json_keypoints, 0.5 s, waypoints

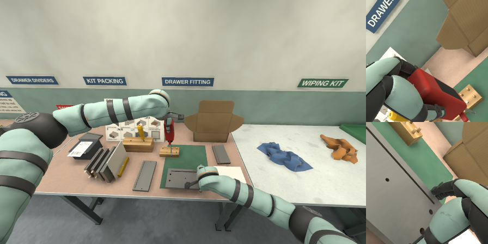R 457 -70 37, 0 -2 -100, 100 1 0, 81, tips 14 -17 101, 18 92 102, 4 91 105. L 574 84 270, -1 -1 -100, -100 0 1, 35, tips 12 -15 105, 17 -62 105, 3 -63 105. Base. Camera 126 3 631, 81 3 -59, 3 -100 0
{"right": {"points": [457.1, -67.4, 156.8, 406.5, -69.9, 36.9, 507.1, -69.2, 36.7], "thumb": [13.7, -16.5, 100.6], "index": [17.9, 92.1, 102.1], "middle": [3.6, 91.2, 105.4]}, "left": {"points": [574.8, 85.3, 389.5, 546.5, 83.9, 269.7, 601.8, 84.0, 269.4], "thumb": [12.1, -14.8, 104.5], "index": [16.6, -62.3, 105.3], "middle": [3.2, -62.9, 104.9]}, "base": [0.0, 0.0, 0.000]}

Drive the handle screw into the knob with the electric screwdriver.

{"right": {"points": [457.0, -67.3, 156.8, 406.4, -69.9, 37.0, 507.0, -69.1, 36.7], "thumb": [12.0, 0.4, 104.5], "index": [17.4, 75.7, 106.0], "middle": [4.1, 77.3, 106.7]}, "left": {"points": [490.3, 26.1, 393.4, 468.8, 24.5, 273.6, 509.2, 24.7, 273.2], "thumb": [17.9, -59.2, 83.5], "index": [17.0, -28.7, 91.3], "middle": [4.4, -47.1, 99.8]}, "base": [-0.1, 0.0, 0.000]}
